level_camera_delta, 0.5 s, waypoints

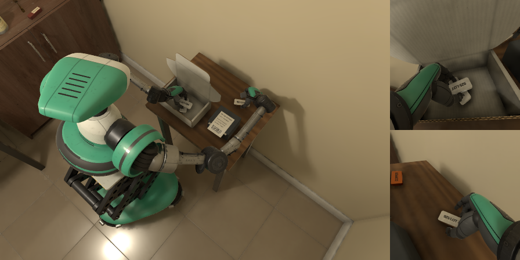R 237 1182 680, -35 93 7, 18 -1 98, 36, tips 15 12 125, 15 82 126, 7 44 74, -10 40 66, -21 39 59. L -63 1189 672, 32 94 -15, -41 0 -91, 20, tips 16 -23 124, 15 -71 125, 6 -45 63, -10 -43 56, -22 -42 51. Base. Camera 1998, 0 92 40, 100 0 0

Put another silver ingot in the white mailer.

R500500500500500500500t500500500i500500500m500500500r500500500l500500500 L500501500500500500517t499511500i500488500m500501510r500502508l501502505 B500500500
